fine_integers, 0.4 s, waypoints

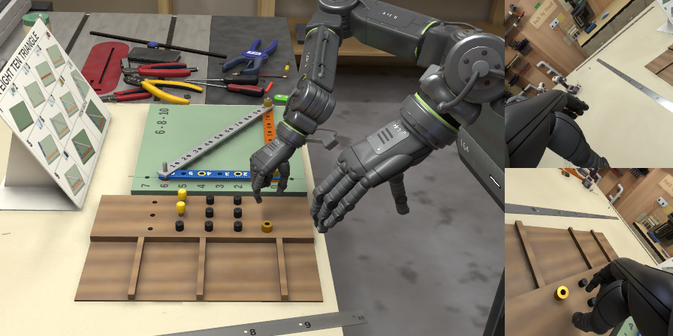R 468 -152 84, -1 0 -100, 94 35 -1, 20, tips 12 17 104, 13 63 105, 5 36 62, -9 34 55, -18 33 49. L 471 320 394, 0 0 -100, -100 0 0, 81, tips 13 10 103, 18 -89 104, 3 -90 105, -11 -90 102, -24 -88 86. Base. Camera 710 879 829, -16 -82 -54, -98 17 3
46791,-15248,8391,-17846,-25797,105,2025,1230,1671,10421,1264,6277,10532,505,3634,6191,-852,3408,5510,-1783,3343,4950,47127,31952,39359,22215,-22192,-9,8060,1263,1037,10329,1774,-8906,10425,335,-8955,10524,-1055,-9011,10210,-2367,-8788,8574,0,0,0

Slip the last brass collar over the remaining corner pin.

47510,-12596,5424,-17726,-25947,-21,2052,1249,1669,10425,1260,6263,10528,503,3645,6214,-855,3410,5552,-1801,3248,5035,47117,31975,39311,22205,-22198,3,8060,1263,1037,10329,1774,-8906,10425,335,-8955,10524,-1055,-9011,10210,-2367,-8788,8574,14,-12,-1
